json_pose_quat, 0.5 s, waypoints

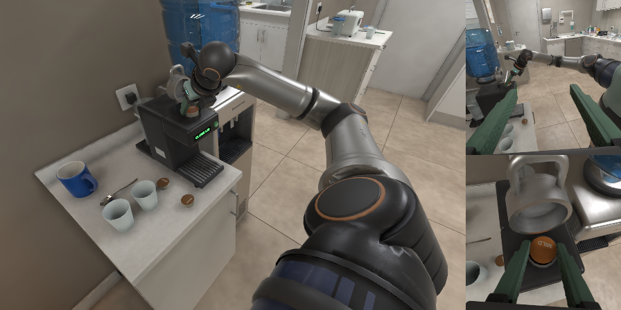R 511 -434 1062, 63 -21 -75, -32 -95 0, 39. L 370 79 1293, -20 -97 -16, -98 20 1, 80. Camera 90 -67 1371, 45 -60 -66, -80 -60 0
{"right": {"position": [0.511, -0.434, 1.062], "rotation": [0.059, 0.922, -0.149, 0.352], "gripper": 0.039}, "left": {"position": [0.370, 0.079, 1.293], "rotation": [0.502, 0.484, -0.590, 0.407], "gripper": 0.080}}

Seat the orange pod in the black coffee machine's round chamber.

{"right": {"gripper": 0.050}}
